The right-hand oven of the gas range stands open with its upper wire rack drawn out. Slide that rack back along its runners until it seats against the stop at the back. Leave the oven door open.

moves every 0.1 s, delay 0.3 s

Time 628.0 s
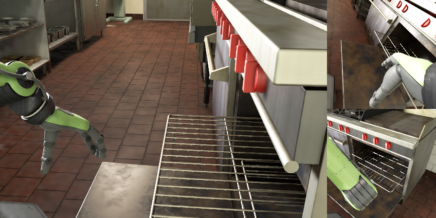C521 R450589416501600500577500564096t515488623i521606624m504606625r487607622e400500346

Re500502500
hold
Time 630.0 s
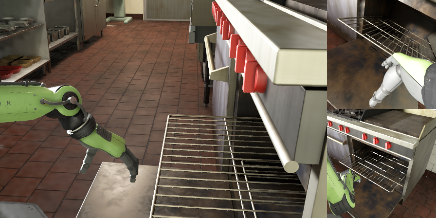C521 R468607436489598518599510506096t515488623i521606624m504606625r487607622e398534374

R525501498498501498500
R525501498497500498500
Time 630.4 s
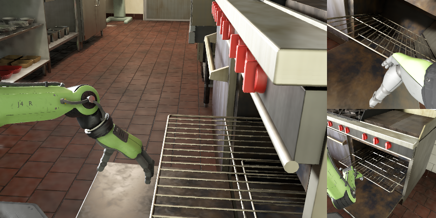C521 R478608437491598519599510497096t515488623i521606624m504606625r487607622e404537379

R545503497498501495500m499507498
R549503497497501495500m499508498
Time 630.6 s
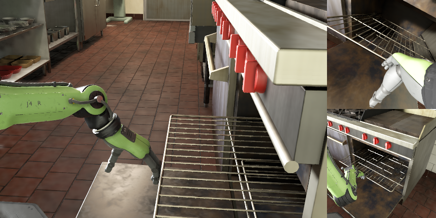C521 R483608436492598517600509496096t515488623i521606624m504601626r487607622e408538381

R552503497497501495500m499509498
R553503497498501495500m499510498
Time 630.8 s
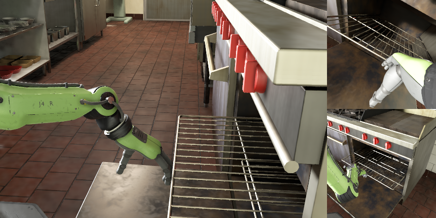C521 R491608436495599515600506495096t515488623i521606624m505601627r487607622e413538382

R554503496498500494500m499510498
R554502496498500495500m499510497
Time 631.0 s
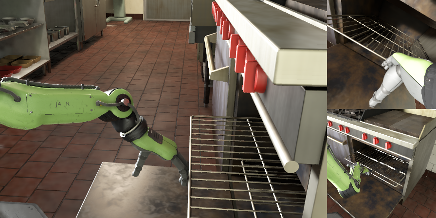C521 R501609435498599513600502494096t515488623i521606624m504602626r487607622e419539386

R553502496498501495500m500510497
R552501496499501495500
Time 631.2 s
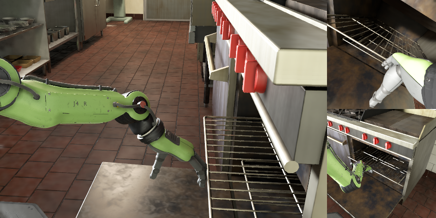C521 R512610434502599512600499494096t515488623i521606624m504603626r487607622e426539390

R545500496499500495500
R537499496m500508498
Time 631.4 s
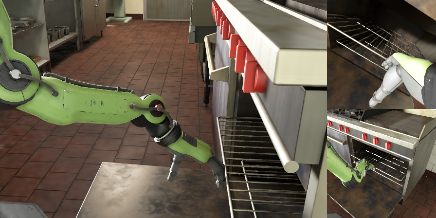C521 R522611434505599510600495493096t515488623i521606624m503605626r487607622e433538395

R529498497499500497500
R523498498
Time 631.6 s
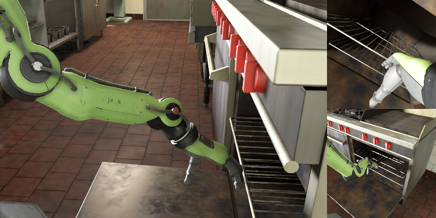C521 R532612433509599510599492492096t515488623i521606624m504606625r487607622e441536401

R518498498500499498500m501507498
R514498498500499498500
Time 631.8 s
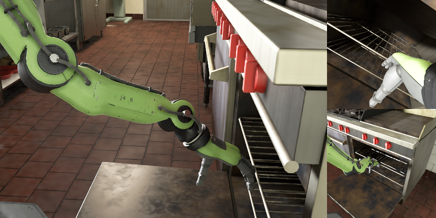C521 R539612432510599509599490492096t515488623i521606624m504607625r487607622e447533406

hold
R506498500m500512497
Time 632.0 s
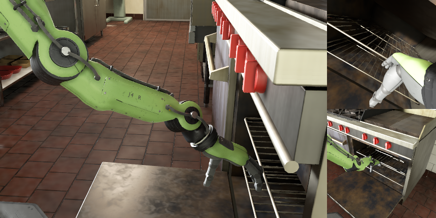C521 R543612432511599509599489492096t515488623i521606624m503607625r487607622e451531410

Rm499515496
Rm499516496
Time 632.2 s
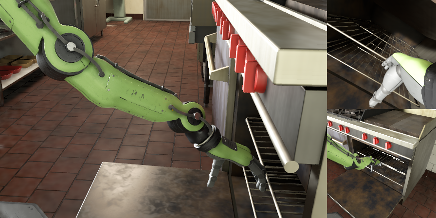C521 R544612431512599509599488492096t515488623i521606624m505601626r487607622e454529412

Rm499518495
R501499501m498519495
R497499501m498520494r499502499
R491497502500500501500m497520494r500501500
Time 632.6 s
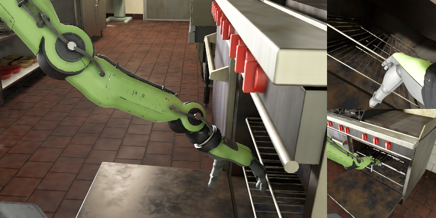C521 R545612431513599509599488493096t515488623i521606624m505600627r488606622e454529412

R484495502500500501500m497517494
R474495503500500502500
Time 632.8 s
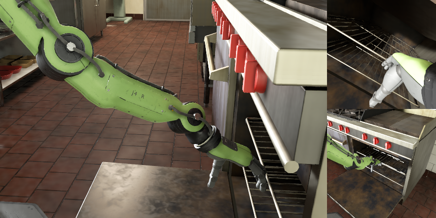C521 R544612431513599509599488493096t515488623i521606624m505603626r488607622e454529411

R465496503500500503500m500499501
R459495504501499503500m501488504
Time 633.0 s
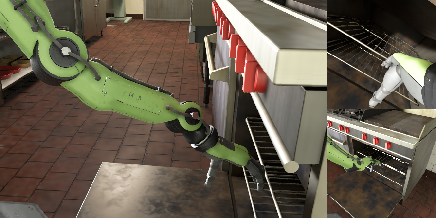C521 R542611431512599509599489492096t515488623i521606624m503614623r487607621e451531409

R456492504501499503500m502487504
R453490505501500504500m501491503
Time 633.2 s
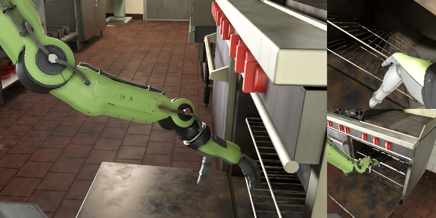C521 R536610432510599509599491493096t515488623i521606624m502621620r488607622e446533405

R453488505501500504500
R458488505501499504500
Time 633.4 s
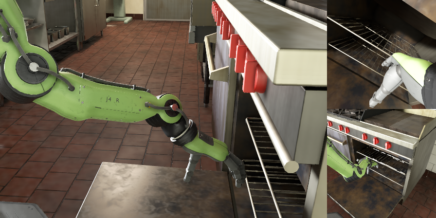C521 R527609432508599509599493493096t515488623i521606624m503613624r488607622e440536399

R464488505500499503500m500499500
R474491504500500503500
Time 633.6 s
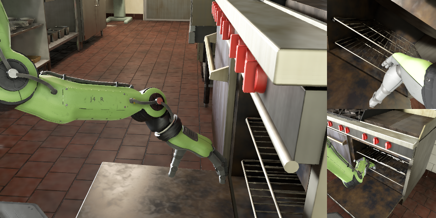C521 R518606433505599510600496493096t515488623i521606624m504608625r488607622e433537392

R482494503
R490498502
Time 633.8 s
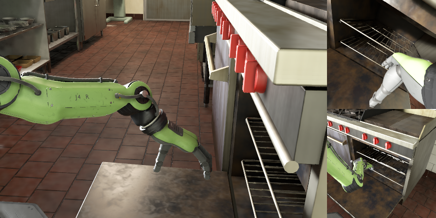C521 R510603434503599511600498494096t515488623i521606624m504607626r488607622e427537387

hold
hold
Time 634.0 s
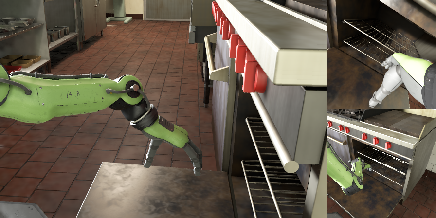C521 R505601434501599511600499493096t515488623i521606624m504606625r488607622e424537384

R500500501500500500500
R500500501
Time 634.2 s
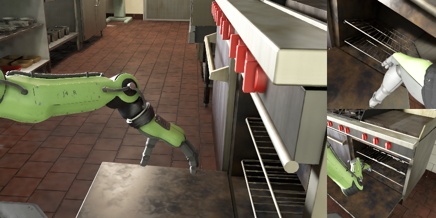C521 R503601434501599511600500494096t515488623i521606624m504606625r488607622e422537383

hold
hold
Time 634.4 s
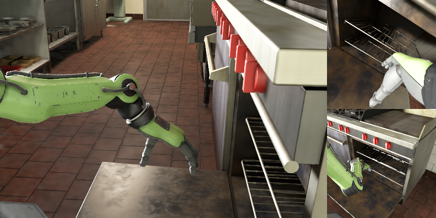C521 R503601434501599511600500494096t515488623i521606624m504606625r488607622e422537384

hold
hold
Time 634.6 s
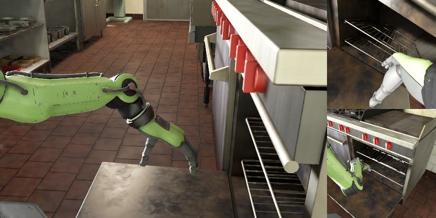C521 R503601434500599511600500494096t515488623i521606624m504606625r488607622e422537384

hold
hold
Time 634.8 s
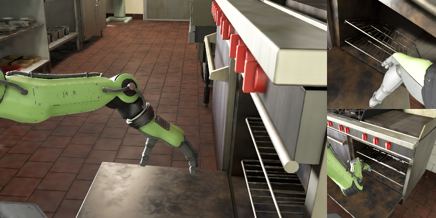C521 R503601434500599511600500494096t515488623i521606624m504606625r488607622e422537384

hold
hold
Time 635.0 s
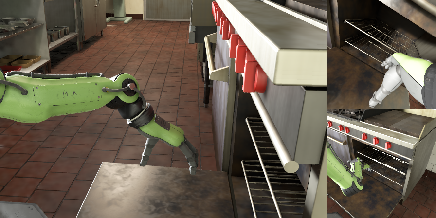C521 R503601435500599511600500494096t515488623i521606624m504606625r488607622e422537384

done
